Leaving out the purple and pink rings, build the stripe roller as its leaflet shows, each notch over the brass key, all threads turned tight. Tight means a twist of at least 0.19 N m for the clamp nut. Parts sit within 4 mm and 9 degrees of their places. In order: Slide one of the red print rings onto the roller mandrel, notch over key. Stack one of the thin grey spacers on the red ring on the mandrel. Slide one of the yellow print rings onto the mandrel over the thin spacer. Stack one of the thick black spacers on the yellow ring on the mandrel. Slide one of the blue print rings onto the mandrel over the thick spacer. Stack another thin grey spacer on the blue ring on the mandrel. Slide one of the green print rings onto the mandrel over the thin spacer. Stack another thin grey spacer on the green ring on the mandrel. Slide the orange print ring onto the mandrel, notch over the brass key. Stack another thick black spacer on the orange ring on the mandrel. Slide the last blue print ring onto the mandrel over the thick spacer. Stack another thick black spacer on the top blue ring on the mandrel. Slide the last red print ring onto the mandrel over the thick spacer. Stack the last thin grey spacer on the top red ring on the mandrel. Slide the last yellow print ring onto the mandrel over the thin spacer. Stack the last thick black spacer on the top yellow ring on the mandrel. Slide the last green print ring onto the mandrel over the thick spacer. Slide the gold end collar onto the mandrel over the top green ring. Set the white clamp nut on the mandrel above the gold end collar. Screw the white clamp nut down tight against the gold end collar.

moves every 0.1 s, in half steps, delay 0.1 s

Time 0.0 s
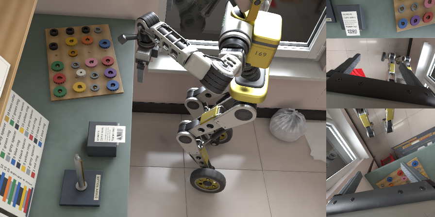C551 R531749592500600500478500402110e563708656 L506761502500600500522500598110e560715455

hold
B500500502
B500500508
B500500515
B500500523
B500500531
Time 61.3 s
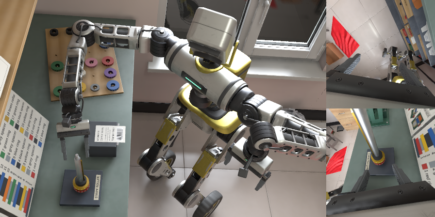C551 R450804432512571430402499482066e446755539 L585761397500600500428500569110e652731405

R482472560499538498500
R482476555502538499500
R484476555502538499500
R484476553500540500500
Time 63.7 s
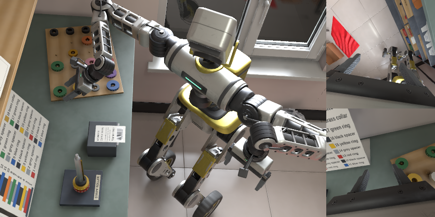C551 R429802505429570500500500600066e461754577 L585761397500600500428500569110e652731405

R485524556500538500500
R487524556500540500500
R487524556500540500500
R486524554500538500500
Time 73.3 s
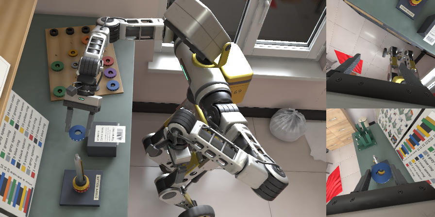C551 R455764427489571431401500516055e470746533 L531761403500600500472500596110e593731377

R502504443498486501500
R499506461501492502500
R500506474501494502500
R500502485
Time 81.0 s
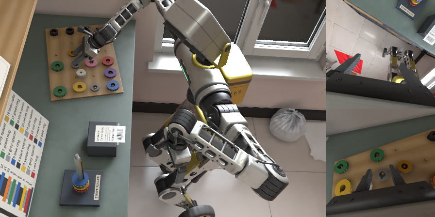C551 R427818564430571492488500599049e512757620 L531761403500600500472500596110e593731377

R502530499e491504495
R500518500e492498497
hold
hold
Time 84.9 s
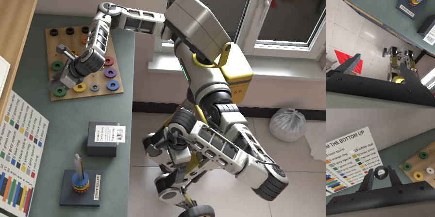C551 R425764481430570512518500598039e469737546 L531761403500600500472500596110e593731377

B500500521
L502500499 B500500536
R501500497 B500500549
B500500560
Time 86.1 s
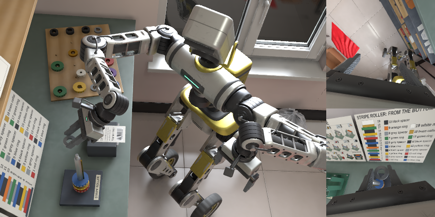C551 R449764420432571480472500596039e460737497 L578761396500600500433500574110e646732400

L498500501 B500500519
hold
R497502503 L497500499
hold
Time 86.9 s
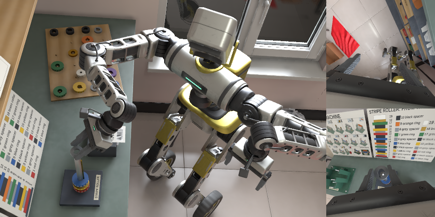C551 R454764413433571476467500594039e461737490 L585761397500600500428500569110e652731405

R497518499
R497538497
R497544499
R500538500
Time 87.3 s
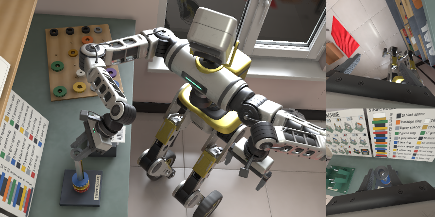C551 R454768412433570476466500594039e460739490 L585761397500600500428500569110e652731405

R500532500
R500528500
R500522500
R500518500
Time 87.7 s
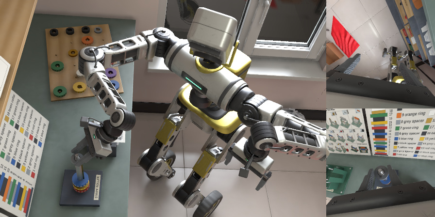C551 R454775412433570476467500594039e459743490 L585761397500600500428500569110e652731405

R500510500
hold
hold
R500518500
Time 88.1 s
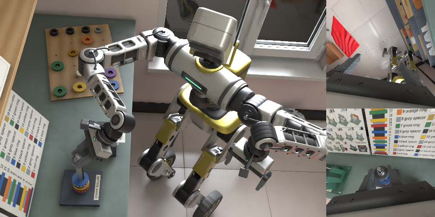C551 R454778412433571476466500594039e459744490 L585761397500600500428500569110e652731405

R500540500
R500564500
R500578500
R500584500
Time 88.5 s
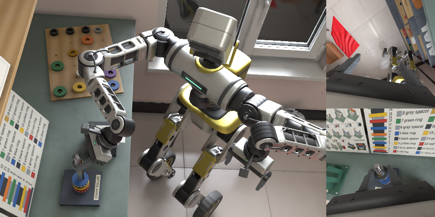C551 R454787412433570476467500594039e459750490 L585761397500600500428500569110e652731405

R500578500
R500564500
R500550500
R500534500
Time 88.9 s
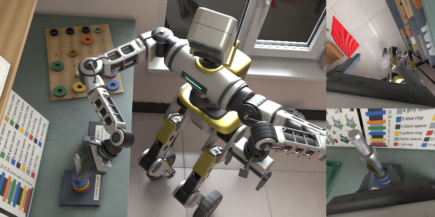C551 R454801412433570476467500594039e459756490 L585761397500600500428500569110e652731405

R500520500500500500511
R500508500
hold
hold
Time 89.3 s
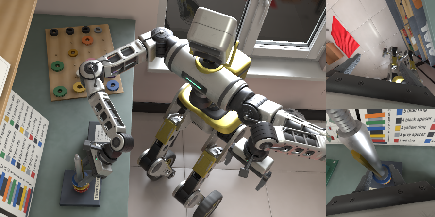C551 R454806412433570476467500594050e459759490 L585761397500600500428500569110e652731405

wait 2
R521490508
R544480516500500500516
R559470527e503474492
R560464537502504499500e500458496
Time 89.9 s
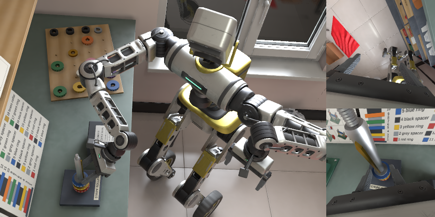C551 R458805414433570476466500594061e459758489 L585761397500600500428500569110e652731405

R536462563501512497500e492450512
R506464585500520496500e480434535
R475468600502524495500e474424555
R461470602504526494500e475420568
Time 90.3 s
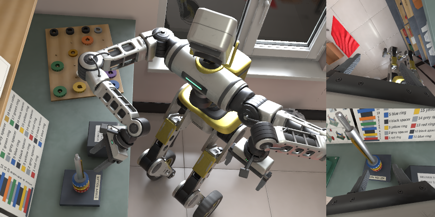C551 R466797426433571481473501596066e458748492 L585761397500600500428500569110e652731405

R455472604502526495500e480430574
R454474605502528495500e481440582
R454478605502528495500e480462589
R454484605501528493500e481484593
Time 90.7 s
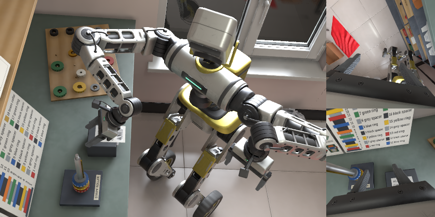C551 R457791448433574494491500600066e453733508 L585761397500600500428500569110e652731405

R454492607501528493500e483500597
R454496605500526496500
R454504605500526496500
R455510604500528496500
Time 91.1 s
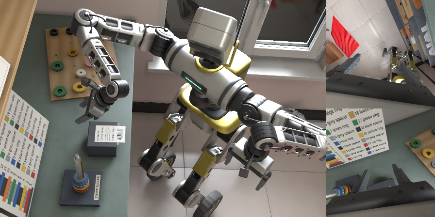C551 R448789470436577507511500599066e449732529 L585761397500600500428500569110e652731405

R457514603500528496500
R457518601500526496500
R457522601498526496500e521532600
R457524601498526496500
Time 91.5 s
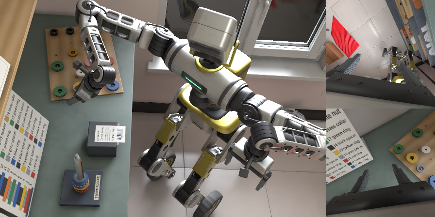C551 R438791492442579519530500595066e450739551 L585761397500600500428500569110e652731405

R458528599498524496500
R458532599498524496500
R459534598498526496500
R459536598498526496500
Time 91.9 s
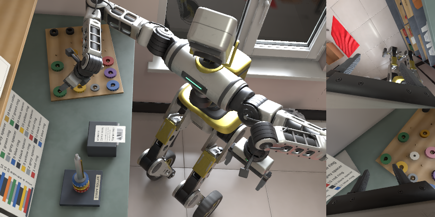C551 R428798516450582528549500587066e460750574 L585761397500600500428500569110e652731405

R459536596498524496500
R459536596498524496500
R460534595498524496500
R460534595497524497500
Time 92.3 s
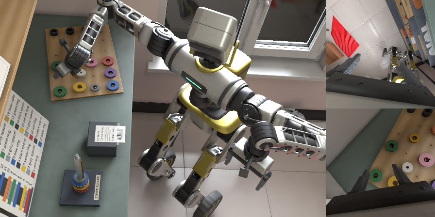C551 R420805534457583535563500578066e467755583 L585761397500600500428500569110e652731405

R463532590497522497500e533522527
R468530581497520499500e526518519
R473524564497516499500e516510511
R479518548499512498500e509506507
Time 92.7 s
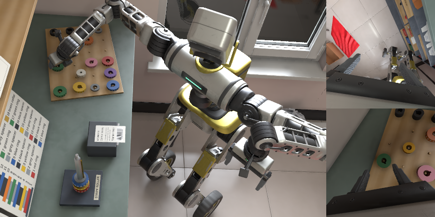C551 R412812553465585539575500567066e474759590 L585761397500600500428500569110e652731405

R486512532500508500500
R492508521500506500500
R495504513500504500500
R498502505
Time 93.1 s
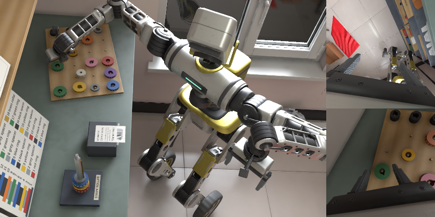C551 R409815561469586541579500561066e476760591 L585761397500600500428500569110e652731405

R499500503
hold
hold
hold
R500516500
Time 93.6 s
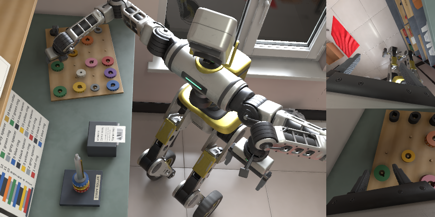C551 R409815562469586541579500561066e476760591 L585761397500600500428500569110e652731405

R499532498498502501500
R497540499
R499538498
R499530498
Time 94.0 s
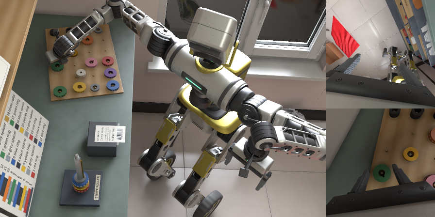C551 R408821562469586541580500560066e475759590 L585761397500600500428500569110e652731405

R499518498
R500508500
hold
hold
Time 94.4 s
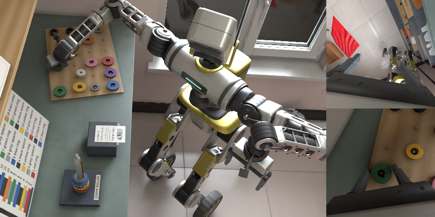C551 R408825562469586541580500560066e474759589 L585761397500600500428500569110e652731405

R500500500500500500460
R500500500500500500460
R500500500500500500460
R500500500500500500490
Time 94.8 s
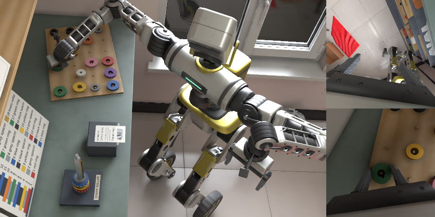C551 R408825562469586541580500560054e474759589 L585761397500600500428500569110e652731405

R500500500500500500490
R500500500500500500490
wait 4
R501474497
R504448489500498500500
R511432465500494500500
R518432436500492500500
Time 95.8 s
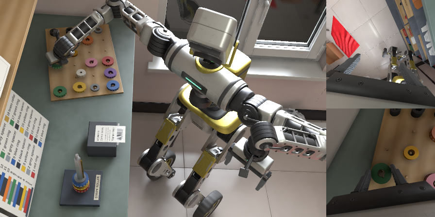C551 R409818560469586540579500561054e475759590 L585761397500600500428500569110e652731405

R525440411502490499500
R529452400502488499500
R530460398500488500500
R530462398500488500500
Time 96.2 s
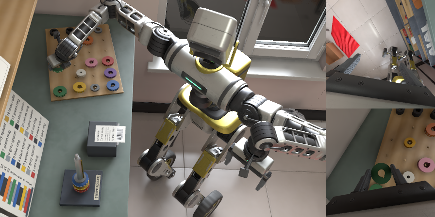C551 R414806541465585538574500567054e469756585 L585761397500600500428500569110e652731405

R530462398499488498500
R530462398499486498500e454464435
R530462398498486501500e457460431
R530460398500486500500e461454423
